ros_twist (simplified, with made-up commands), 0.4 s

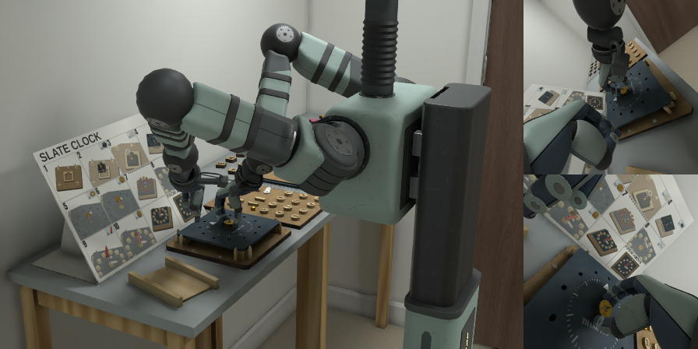R 405 -24 52, 0 -1 -100, 96 -29 0, 24, tips 12 21 104, 20 59 105, 5 57 105, -8 35 47. L 407 111 110, 1 0 -100, -42 91 0, 0, tips 18 -37 67, 14 -41 105, 5 -36 62, -8 -34 55. Base. Camera -424 1337 741, 45 -83 -34, -88 -48 0

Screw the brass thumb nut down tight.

right_twist: {linear: {x: 0.001, y: -0.001, z: -0.003}, angular: {x: 0.02, y: 0.01, z: 0.88}}
right_gripper: {position: 0.029}
right_thumb: {thumb_x: -0.001, thumb_y: -0.003, thumb_z: 0.000}
right_index: {index_x: 0.000, index_y: 0.001, index_z: 0.000}
right_middle: {middle_x: 0.000, middle_y: 0.003, middle_z: 0.000}
right_ring: {ring_x: 0.000, ring_y: -0.001, ring_z: 0.008}
left_twist: {linear: {x: 0.000, y: 0.000, z: 0.000}, angular: {x: 0.00, y: 0.00, z: 0.00}}
left_gripper: {position: 0.000}
left_thumb: {thumb_x: 0.000, thumb_y: 0.000, thumb_z: 0.000}
left_index: {index_x: 0.000, index_y: 0.000, index_z: 0.000}
left_middle: {middle_x: 0.000, middle_y: 0.000, middle_z: 0.000}
left_ring: {ring_x: 0.000, ring_y: 0.000, ring_z: 0.000}
cmd_vel: {linear: {x: 0.000, y: 0.000}, angular: {z: 0.000}}
